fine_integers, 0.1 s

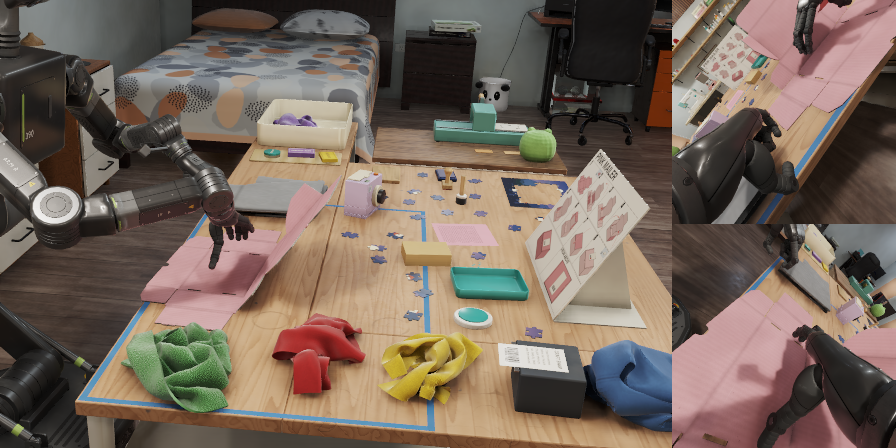R 551 -64 785, 2 1 -100, -1 100 1, 96, tips 15 -36 106, 21 130 107, 4 130 108, -13 131 105, -31 125 84. L 408 227 788, 16 0 -99, -93 34 -15, 27, tips 16 -18 106, 16 -75 108, 6 -44 75, -10 -41 66, -21 -39 60. Base. Camera 1050 -1658 1523, -14 92 -37, 98 17 4
55063,-6426,78536,-82,31228,100,9600,1521,-3581,10650,2103,12953,10727,379,13046,10814,-1268,13068,10455,-3082,12475,8377,40756,22749,78775,-17253,24676,-1421,2677,1608,-1785,10622,1616,-7539,10785,648,-4387,7468,-956,-4073,6574,-2107,-3873,5984,0,0,0

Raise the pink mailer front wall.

55934,-9491,76717,328,31324,89,9600,1542,-3578,10665,2142,12953,10733,386,13012,10857,-1262,13009,10487,-3076,12436,8399,39969,17690,77966,-18039,23954,-1602,2660,1615,-1743,10608,1617,-7573,10764,650,-4379,7469,-959,-4078,6575,-2084,-3868,5987,2,0,-1
